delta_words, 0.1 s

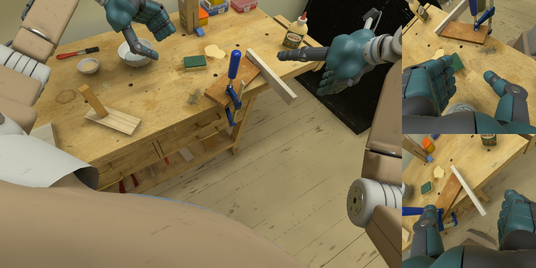R 342 417 476, -28 77 58, 90 41 -11, 156, tips 0 -96 181, 43 93 184, 14 93 184, -14 93 184, -43 93 184. L -153 416 608, 66 75 -4, -31 23 -92, 72, tips 0 51 180, 43 -47 184, 14 -47 184, -14 -47 184, -43 -47 184. Camera 586, 0 87 49, 100 0 0

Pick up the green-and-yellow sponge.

R right 0 tipaway 0i500500500m500500500r500500500l500500500 L right 49 down 18 away 25 tipaway 2 ccw 3 tipright 1 close 1t500500500i500500500m500500500r500500500l500500500
